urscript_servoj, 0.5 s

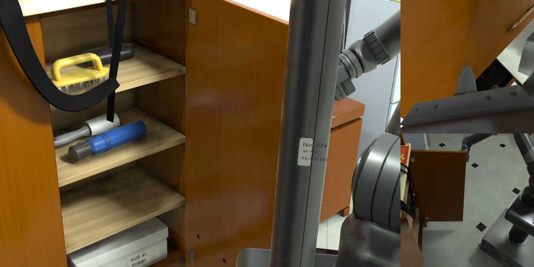R joints 29 57 36 86 27 75 -15, 623 115 873, -35 82 -46, -18 -54 -82, 0. Camera -658 201 1422, 89 9 -45, 11 -99 1
servoj([0.5035, 0.9893, 0.6279, 1.4931, 0.4753, 1.3177, -0.2538])
rq_move(255)

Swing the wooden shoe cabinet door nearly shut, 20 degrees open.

servoj([0.4759, 1.0152, 0.6368, 1.4568, 0.4922, 1.3198, -0.2368])
